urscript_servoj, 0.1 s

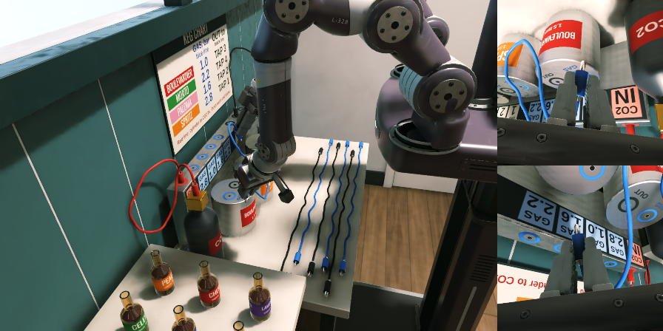R joints -19 38 17 102 -44 -9 19, 528 -3 257, 44 26 -86, -67 73 -13, 14. L joints 15 41 24 116 -49 -35 -6, 446 197 190, 46 -32 -83, 63 78 5, 14. Torso joints 827. Base. Camera 170 891 740, 30 -79 -54, -95 -31 -7
servoj([-0.3304, 0.6550, 0.2895, 1.7727, -0.7634, -0.1528, 0.3340]) # right
rq_move(218) # right
servoj([0.2700, 0.7096, 0.4175, 2.0287, -0.8534, -0.6023, -0.1124]) # left
rq_move(216) # left
set_torso([0.827])
set_base([0.000, 0.000, 0.0000])

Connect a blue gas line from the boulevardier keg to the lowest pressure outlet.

servoj([-0.3665, 0.7198, 0.3571, 1.5916, -0.5289, -0.3039, 0.2735]) # right
rq_move(255) # right
servoj([0.2692, 0.7903, 0.4401, 1.9483, -0.8413, -0.8069, -0.0759]) # left
rq_move(255) # left
